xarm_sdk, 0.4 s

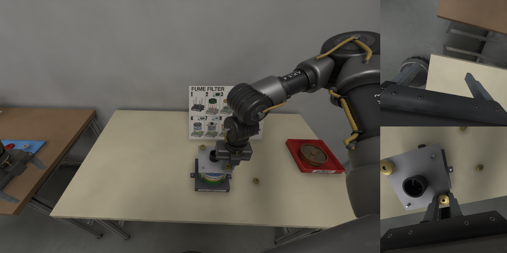R 394 -229 1016, 0 0 -100, -27 -96 0, 24. L 501 470 1012, 0 0 -100, 96 -28 0, 110. Base. Camera 131 -19 1519, 70 -17 -69, -24 -97 0
right.set_servo_cartesian([393.9, -229.4, 1015.7, -180.0, 0.1, -15.7])
right.set_gripper_position(186)
left.set_servo_cartesian([501.4, 469.8, 1011.9, 180.0, -0.2, 73.6])
left.set_gripper_position(850)
base.move(0.0, 0.0, 0.0)

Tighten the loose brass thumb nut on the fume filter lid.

right.set_servo_cartesian([394.0, -229.3, 1015.6, -180.0, 0.1, -71.5])
right.set_gripper_position(101)
left.set_servo_cartesian([501.0, 469.5, 1012.3, 180.0, -0.2, 73.6])
